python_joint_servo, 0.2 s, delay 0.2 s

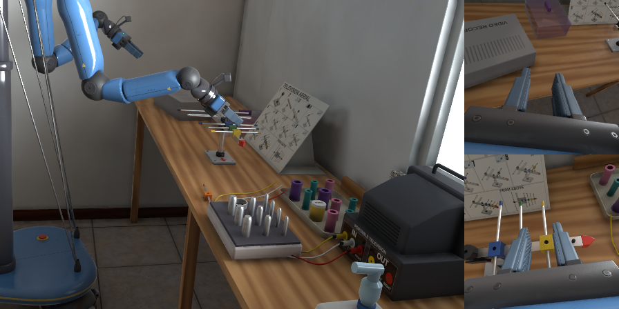R joints 43 11 99 27 -63 148, 559 -542 193, 79 -18 -59, -22 -98 0, 34. L joints 20 -2 132 42 -91 141, 504 210 285, 67 -47 -57, -58 -82 0, 34. Torso joints 736. Base. Camera -367 -1905 610, 53 79 -31, 84 -52 12
right.servo_j([0.757, 0.194, 1.726, 0.478, -1.101, 2.575])
right.gripper.move(0.034)
left.servo_j([0.350, -0.031, 2.305, 0.739, -1.587, 2.466])
left.gripper.move(0.034)
torso.move(0.736)
base.move(0.000, 0.000, 0.000)

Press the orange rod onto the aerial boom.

right.servo_j([0.868, 0.061, 1.963, 0.668, -1.329, 2.389])
left.servo_j([0.350, -0.031, 2.304, 0.739, -1.586, 2.466])
